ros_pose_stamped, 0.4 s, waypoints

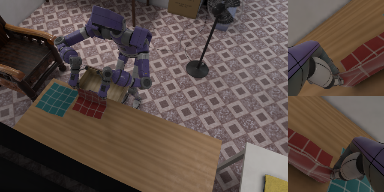R 523 -145 931, -4 0 -100, 100 5 -4, 0, tips 15 43 125, 16 53 126, 6 45 63, -10 43 56. L 517 81 931, -5 0 -100, -100 -4 5, 0, tips 17 -38 125, 18 -51 126, 6 -45 63, -10 -44 55. Base. Camera 1078 644 2184, -48 -20 -86, -41 91 1
right_pose: {position: {x: 0.5233, y: -0.1449, z: 0.9315}, orientation: {x: -0.691, y: -0.723, z: 0.015, w: 0.014}}
right_gripper: {position: 0.0000}
right_thumb: {thumb_x: 0.0146, thumb_y: 0.0427, thumb_z: 0.1254}
right_index: {index_x: 0.0164, index_y: 0.0532, index_z: 0.1261}
right_middle: {middle_x: 0.0065, middle_y: 0.0449, middle_z: 0.0630}
right_ring: {ring_x: -0.0099, ring_y: 0.0429, ring_z: 0.0557}
left_pose: {position: {x: 0.5173, y: 0.0809, z: 0.9313}, orientation: {x: 0.723, y: -0.691, z: -0.016, w: 0.017}}
left_gripper: {position: 0.0000}
left_thumb: {thumb_x: 0.0168, thumb_y: -0.0381, thumb_z: 0.1254}
left_index: {index_x: 0.0183, index_y: -0.0515, index_z: 0.1258}
left_middle: {middle_x: 0.0063, middle_y: -0.0448, middle_z: 0.0629}
left_ring: {ring_x: -0.0100, ring_y: -0.0435, ring_z: 0.0555}
base: {forward: 0.0000, left: 0.0000, turn_left: 0.000}

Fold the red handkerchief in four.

right_pose: {position: {x: 0.5627, y: -0.1444, z: 0.9177}, orientation: {x: -0.689, y: -0.722, z: 0.049, w: 0.046}}
right_gripper: {position: 0.0004}
right_thumb: {thumb_x: 0.0158, thumb_y: 0.0594, thumb_z: 0.1198}
right_index: {index_x: 0.0192, index_y: 0.0366, index_z: 0.1198}
right_middle: {middle_x: 0.0065, middle_y: 0.0441, middle_z: 0.0635}
right_ring: {ring_x: -0.0098, ring_y: 0.0428, ring_z: 0.0558}
left_pose: {position: {x: 0.5548, y: 0.0826, z: 0.9170}, orientation: {x: 0.723, y: -0.687, z: -0.046, w: 0.047}}
left_thumb: {thumb_x: 0.0160, thumb_y: -0.0554, thumb_z: 0.1192}
left_index: {index_x: 0.0193, index_y: -0.0373, index_z: 0.1202}
left_middle: {middle_x: 0.0064, middle_y: -0.0446, middle_z: 0.0632}
left_ring: {ring_x: -0.0100, ring_y: -0.0429, ring_z: 0.0556}
base: {forward: -0.0001, left: 0.0000, turn_left: 0.000}
